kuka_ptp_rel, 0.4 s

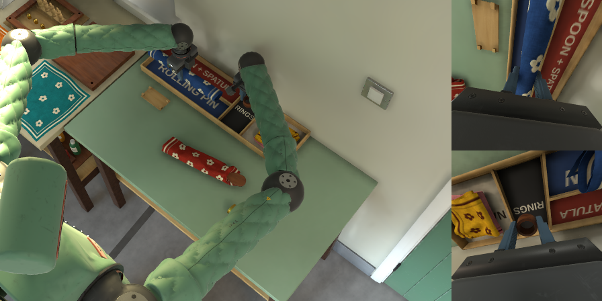R joints 75 8 -89 60 78 -82 53, 934 85 82, -1 0 -100, 2 100 0, 39. L joints 74 47 -88 85 79 -78 -53, 871 334 93, 0 0 -100, 100 -3 0, 30. Torso joints 735. Base. Camera 16 -562 1809, 36 30 -88, 64 -77 0

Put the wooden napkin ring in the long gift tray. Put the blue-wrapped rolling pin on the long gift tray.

R: PTP_REL {A1 -0.09, A2 -1.05, A3 -0.08, A4 -1.73, A5 -0.28, A6 0.42, A7 -1.63}
R: GRIP(25.0)
L: PTP_REL {A1 -0.18, A2 -0.76, A3 0.22, A4 -1.29, A5 0.31, A6 -0.08, A7 0.78}
L: GRIP(20.3)
